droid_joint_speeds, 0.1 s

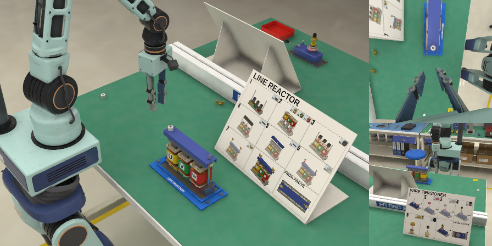R joints -12 8 -16 132 3 40 67, 363 -19 210, 0 0 -100, -96 -29 0, 36. Torso joints 410. Base. Camera -452 -1120 1165, 51 61 -61, 77 -64 0

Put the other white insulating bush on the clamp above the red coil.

[-0.48, 0.26, 0.32, -0.01, 0.01, -0.31, 0.55, 0.74, 0.000, 0.000, 0.000, 0.00]
